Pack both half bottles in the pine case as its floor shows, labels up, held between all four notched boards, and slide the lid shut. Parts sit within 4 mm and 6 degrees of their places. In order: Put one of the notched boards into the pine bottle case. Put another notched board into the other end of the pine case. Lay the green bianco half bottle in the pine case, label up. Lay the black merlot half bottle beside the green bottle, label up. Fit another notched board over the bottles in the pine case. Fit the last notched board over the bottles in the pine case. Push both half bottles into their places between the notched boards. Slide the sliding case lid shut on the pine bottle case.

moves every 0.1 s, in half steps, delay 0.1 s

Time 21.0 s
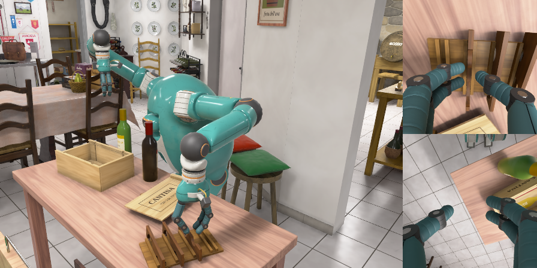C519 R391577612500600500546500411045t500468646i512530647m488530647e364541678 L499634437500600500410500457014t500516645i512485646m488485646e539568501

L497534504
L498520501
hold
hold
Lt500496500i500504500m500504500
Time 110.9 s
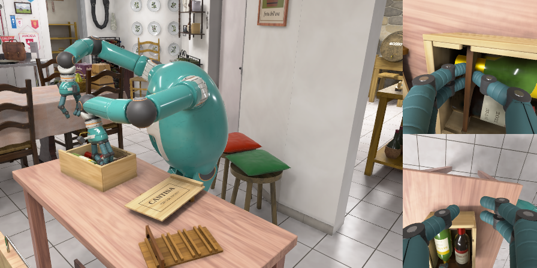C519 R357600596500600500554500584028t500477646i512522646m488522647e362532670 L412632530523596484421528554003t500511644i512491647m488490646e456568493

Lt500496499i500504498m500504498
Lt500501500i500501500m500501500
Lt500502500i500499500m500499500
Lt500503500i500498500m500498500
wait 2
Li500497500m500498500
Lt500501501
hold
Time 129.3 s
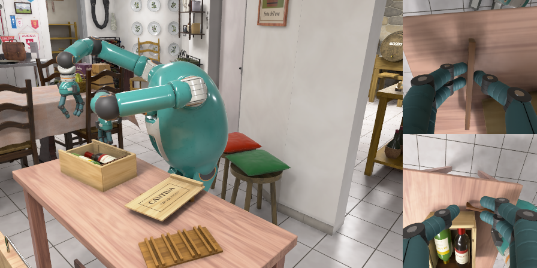C519 R357600595500600500554500584028t500477646i512522646m488522647e362533670 L392642602500600500565500424008t500513646i512489647m488488647e418575532

Lt500499499i500502499m500501499
Lt500495497i500505497m500503498
Lt500490496i500508497m500506497
Lt500488495i500509496m500508497
hold
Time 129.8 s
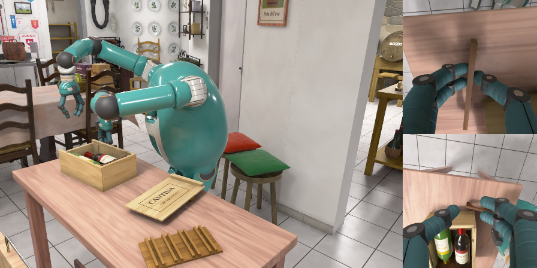C519 R357600595500600500554500584028t500477646i512522646m488522647e362533670 L392642602500600500565499424004t500512645i512491647m488490646e418575532

hold
L500486500
L501468502
L500444500
L502424499500498500500
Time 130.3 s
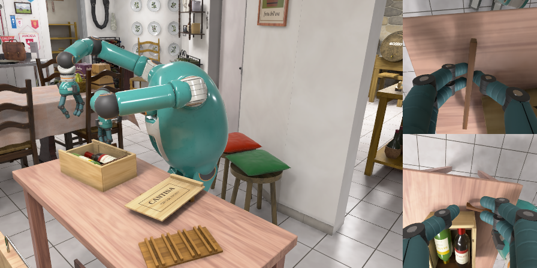C519 R357600595500600500554500584028t500477646i512522646m488522647e362533670 L392639602500600500565500424003t500511645i512491647m488490647e418573532

L503404501501492502500
L503394501499488503500
L502388499497488504500
L502390495497486504500
L498410468497482504500
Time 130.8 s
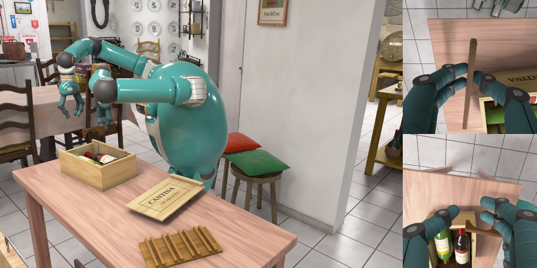C519 R357600595500600500554500584028t500477646i512522646m488522647e362533670 L392613602498600499570501429003t500511645i512491647m488490647e418558531

L495442436498480505500
L493488413498482505500
L490528403497484504500
L490548408497486504500
L491550425497490504500
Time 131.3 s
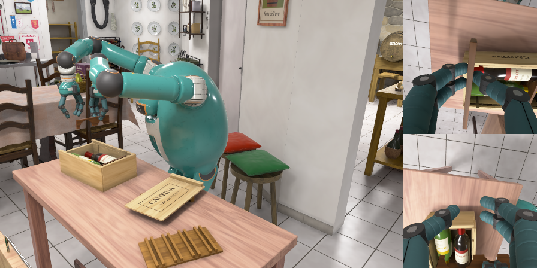C519 R357600595500600500554500584028t500477646i512522646m488522647e362533670 L390603584494600496581503441003t500511645i512491647m488490647e426552519

L494544454499494503500
L498536481
L500520496
hold
hold
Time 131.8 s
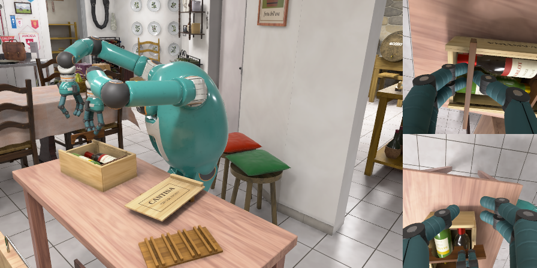C519 R357600596500600500554500584028t500477646i512522646m488522647e362533670 L389613573492600495584504446003t500511645i512491647m488490647e431559511

L495502494498500501500
L489506485
L485506476499500503500
L484508474497500504500t500490496i500508497m500509496
L489510481
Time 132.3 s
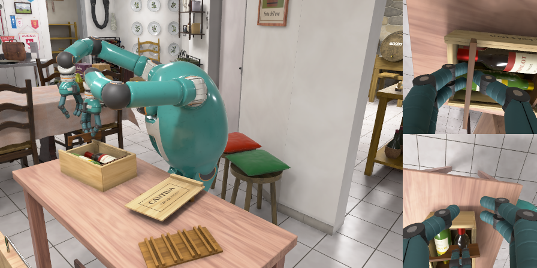C519 R357600595500600500554500584028t500477646i512522646m488522647e362533670 L386614569491599494584505446003t500511645i512491647m488490647e432559510

L493512490
L496512497
L498512501
L498510501501500502500
L498506501501498502500
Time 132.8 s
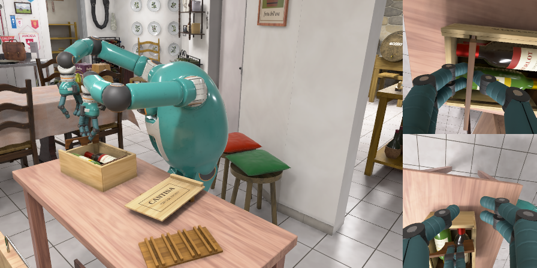C519 R357600596500600500554500584028t500477646i512522646m488522647e362533670 L385618567490599493584505446003t500511645i512491647m488490646e433561509

L501506502502498499500
L502506504503498496500
L501506502505500496500e504498498
L500506500505502497500
L499504498504502498500
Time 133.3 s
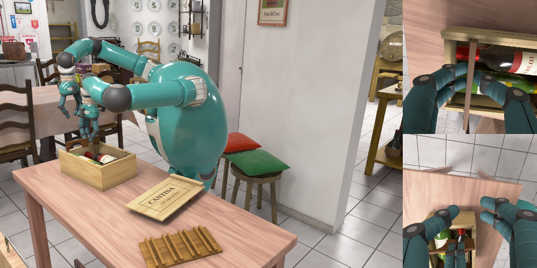C519 R357600596500600500554500584028t500477646i512522646m488522647e362532670 L385619568492600496584505446003t500511645i512491647m488490646e433562509

L499506498504502498500
L497506499504502498500
L499506498
L501508497502500499500
L501510497502498499500
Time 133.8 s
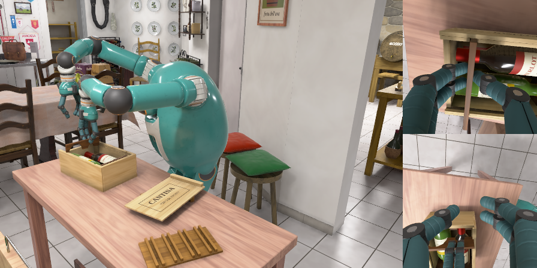C519 R357600595500600500554500584028t500477646i512522646m488522647e362532670 L385621568493600499584505445003t500511645i512491647m488490646e434563508

L499510498501498497500
L496508502501500497500
L498508501
L499510498
hold
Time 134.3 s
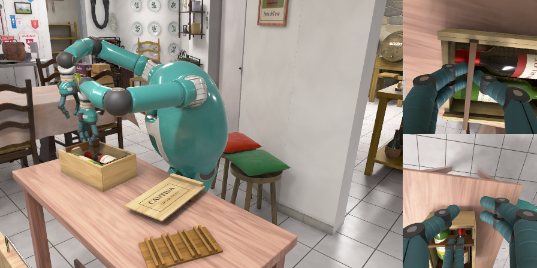C519 R357600595500600500554500584028t500477646i512522646m488522647e362532670 L385623567495600500584504446003t500511645i512491647m488490646e434564508

L500502500
hold
hold
L501512497505500506500
L501524497510500513500
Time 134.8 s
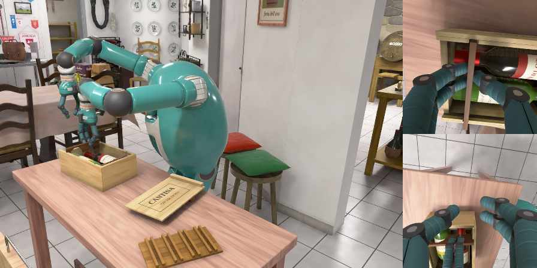C519 R357600595500600500554500584028t500477646i512522646m488522647e362532670 L385624567495600500584504446003t500511645i512491647m488490646e434565508

L503530496513500518500
L501528497514500520500
L501524497509500514500
L499518498
L500512500
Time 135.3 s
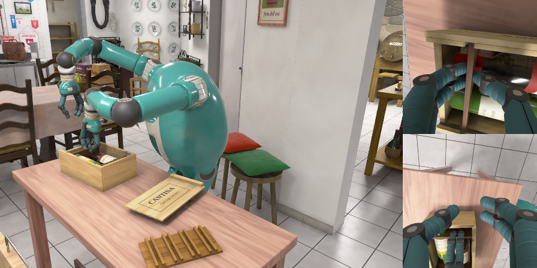C519 R357600595500600500554500584028t500477646i512522646m488522647e362532670 L385631567481598510582522447003t500511645i512491647m488490646e442571502

hold
hold
Lt500493497i500507497m500507497
Lt500498499i500502499m500502499
Lt500501500i500499500m500499500
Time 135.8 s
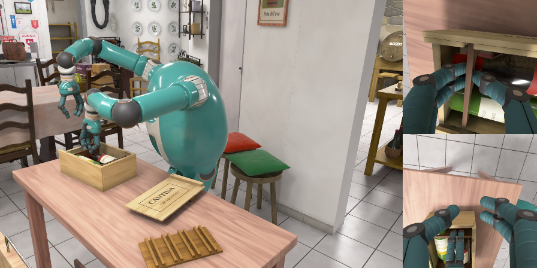C519 R357600596500600500554500584028t500477646i512522646m488522647e362532670 L385632567481598510582522447003t500510645i512490647m488489647e442572501

Lt500502500i500498500m500498500
L500504500t500504500i500497500m500497500
hold
Lt500503500
Li500499500
Lt500502501
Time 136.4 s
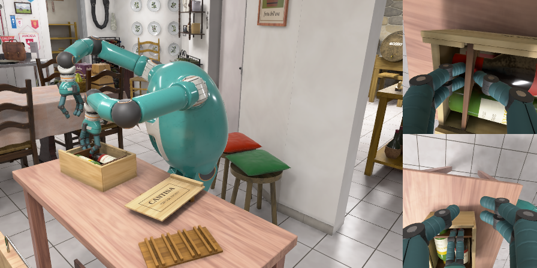C519 R357600596500600500554500584028t500477646i512522646m488522647e362532670 L385632567481598510582521447011t500514644i512487647m488486647e442572502

hold
Lt500502501
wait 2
L502486499
L505468496
L510450493501498502500t500500501i500498500
L514440487502494499500t500503500i500495500m500496500
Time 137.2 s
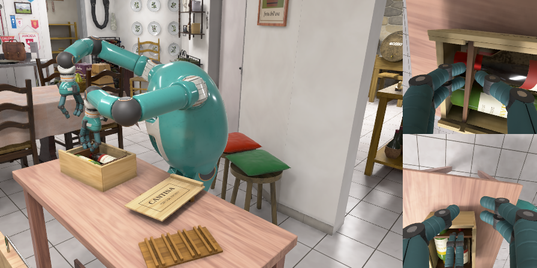C519 R357600595500600500554500584028t500477646i512522646m488522647e362532670 L386629567481598510582521447013t500516645i512487647m488486647e442570501

L512446474504472494500t500512500i500487500m500488500
L510458460504450489500t500520500i500480500m500480500
L508466455505440487500t500523500i500477500m500477500
L506468455505438487500
L506474455505436487500
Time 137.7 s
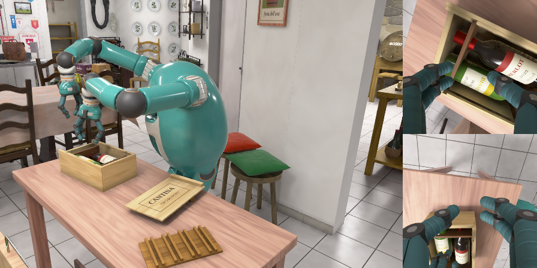C519 R357600595500600500554500584028t500477646i512522646m488522647e362532670 L389615557485599507597516482054t500537646i512465647m488466647e447562498

L506482455505436487500
L505494454503438488500
L507504453501438488500
L507516453500436491500
L505524454500436491500
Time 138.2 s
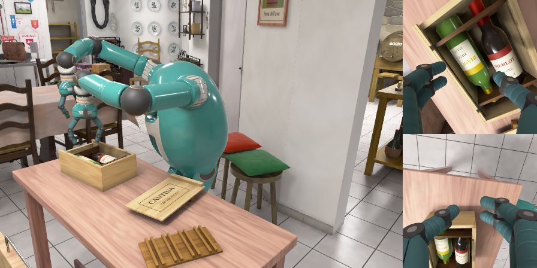C519 R357600596500600500554500584028t500477646i512522646m488522647e362532670 L390613545493600503591505541065t500542646i512459647m488460647e451560495

L506528455499438489500e512500492
L505526458498444490500
L503518468497458495500
L501510479498470496500
L502506490
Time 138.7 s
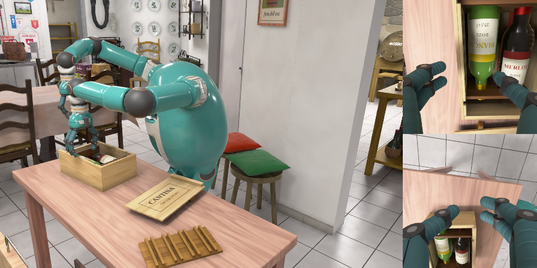C519 R357600595500600500554500584028t500477646i512522646m488522647e362533670 L391619534500600501563500578065t500542646i512459647m488460647e455560493

L501504497500496500500
hold
hold
L500510500
L500522500
L498534501
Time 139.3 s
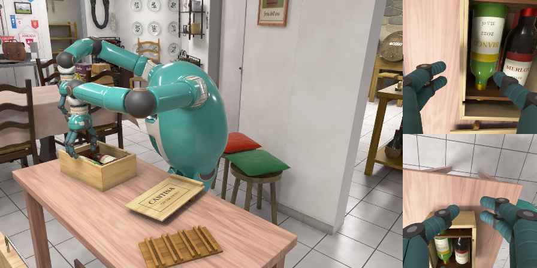C519 R357600596500600500554500584028t500477646i512522646m488522647e362533670 L392620533500600500557500582065t500542646i512459647m488460647e455561493

L498538501499500498500
L498532501
L500524500
L500518500
L500512500
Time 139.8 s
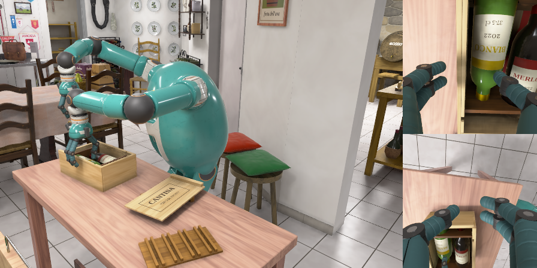C519 R357600596500600500554500584028t500477646i512522646m488522647e362533670 L391629533501600500557499582065t500542646i512459647m488460647e454565493

L500506500
hold
hold
L500506500
L500508500
L501508502
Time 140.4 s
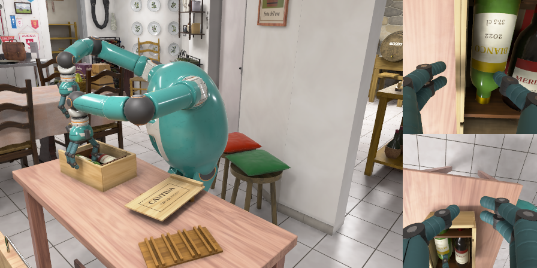C519 R357600596500600500554500584028t500477646i512522646m488522647e362533670 L392630533501600500557499582065t500542646i512459647m488460647e454566493

L504508505
L504508505
hold
hold
L503508501
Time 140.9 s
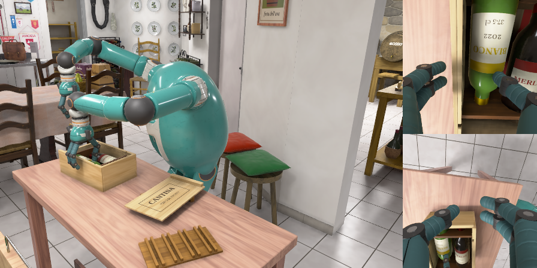C519 R357600596500600500554500584028t500477646i512522646m488522647e362533670 L392631534501600501558499582064t500541645i512459647m488460647e454567493

L504510503
L504510503t500502501
L504510503
Lt500503501
hold
